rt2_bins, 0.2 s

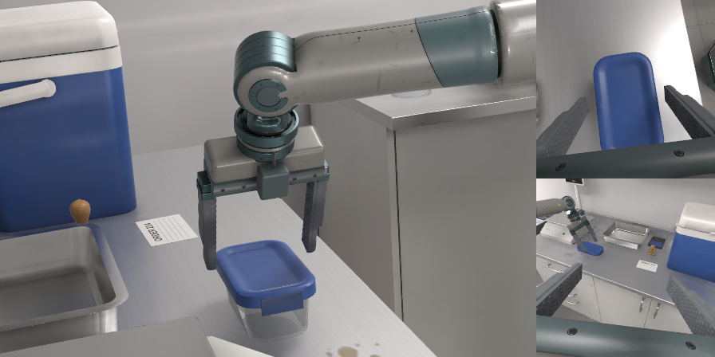R 461 110 1358, 34 83 -44, 90 -42 -10, 128. L 483 766 990, 31 -30 -90, -71 -71 0, 114. Camera -60 1632 1390, 49 -82 -29, -87 -49 -8

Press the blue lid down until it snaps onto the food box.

0 128 128 128 128 128 128 0 128 128 129 128 128 128 27
